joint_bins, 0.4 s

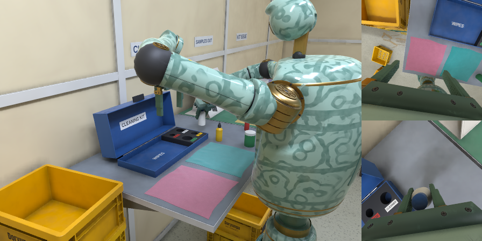R joints 94 52 -109 82 -133 69 -129, 596 -412 90, 39 -22 -90, -49 -87 0, 39. L joints 122 40 -98 110 -104 112 -149, 413 166 311, 0 0 -100, 0 -100 0, 110. Torso joints 384. Base. Camera -111 943 587, 50 -80 -32, -85 -53 0

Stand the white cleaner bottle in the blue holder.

123 74 133 82 135 137 129 67 128 128 128 128 128 128 128 255 128 128 128 128
